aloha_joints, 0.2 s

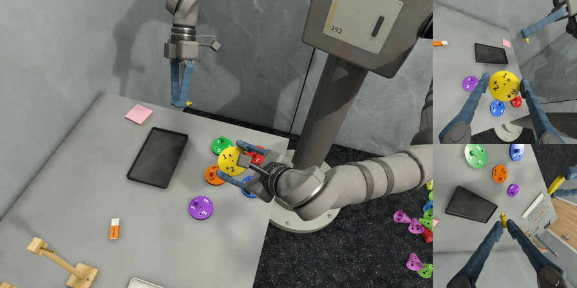R joints 70 62 -56 115 -132 91 -136, 584 -267 264, 51 26 -82, 25 87 43, 10. L joints 75 16 -63 55 -93 96 -74, 632 -44 238, -20 -80 -57, -94 -2 35, 73. Camera 981 185 873, -46 -37 -80, -62 78 -1
[1.309, 0.274, -1.093, 0.962, -1.616, 1.673, -1.293, 0.59, 1.214, 1.077, -0.970, 2.001, -2.308, 1.591, -2.379, 0.08]

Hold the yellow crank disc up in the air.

[1.379, 0.171, -1.127, 0.850, -1.539, 1.899, -1.381, 0.49, 1.203, 1.127, -0.882, 2.181, -2.308, 1.481, -2.434, 0.00]
